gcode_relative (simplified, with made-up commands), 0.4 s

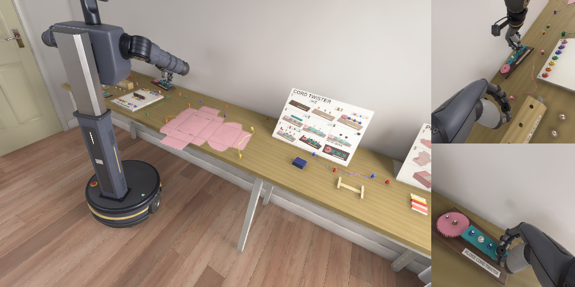R 603 -136 59, 1 1 -100, 89 -47 0, 16, tips 14 31 124, 24 63 125, 7 62 124, -10 41 57, -21 40 52. L 520 170 133, 1 0 -100, -70 71 -1, 19, tips 15 -30 125, 24 -63 125, 6 -64 126, -9 -41 62, -21 -39 57. Base. Camera -1021 -819 723, 80 12 -59, 20 -98 8

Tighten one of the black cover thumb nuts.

T1 G91 G1 X1.5 Y-0.5 Z0.4 A-0.2 B-0.1 C-32.3 S1.4
T1 M100 (thumb) 1.0 0.8 0.2
T1 M100 (ring) -0.4 0.8 -1.0
T1 M100 (little) -0.4 1.0 -0.8
T2 G91 G1 X0.0 Y0.0 Z0.0 A0.0 B0.0 C0.0 S3.9
